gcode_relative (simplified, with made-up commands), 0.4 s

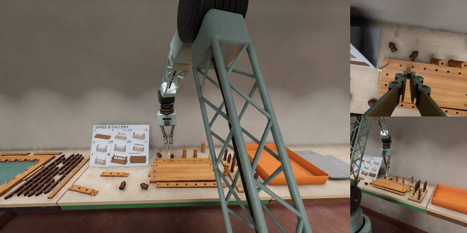R 739 -32 1015, -2 -2 -100, -33 -94 2, 8. Base. Head -21 20. Camera 67 177 1482, 88 -34 -34, -36 -93 0

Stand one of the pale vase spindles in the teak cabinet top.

G91 G1 X14.0 Y22.5 Z-7.8 A0.0 B0.0 C0.0 S0.0
